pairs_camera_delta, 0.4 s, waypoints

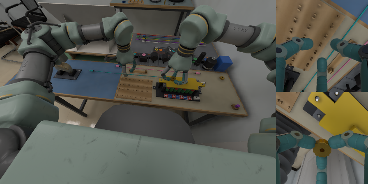R 175 -60 471, -1 59 81, 100 0 1, 23, tips 0 -19 131, 17 9 131, -17 9 131. L -65 -126 559, 0 51 86, -79 -53 32, 33, tips 0 24 146, 21 -12 146, -22 -13 147. Base. Camera 517, 0 -51 -86

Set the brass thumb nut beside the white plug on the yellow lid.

R: position x=-24 y=-20 z=+20 rotation rx=-1.1 ry=-30.2 rz=-39.2 grip=-15 thumb thumb_x=+0 thumb_y=+5 thumb_z=-3 index index_x=-8 index_y=-4 index_z=-5 middle middle_x=+9 middle_y=-4 middle_z=-5 | L: position x=+0 y=+0 z=+0 grip=-1 thumb thumb_x=+0 thumb_y=+0 thumb_z=+0 index index_x=+0 index_y=+0 index_z=+0 middle middle_x=+1 middle_y=+0 middle_z=+0 | base forward=+0 left=+0 turn_left=+0.0
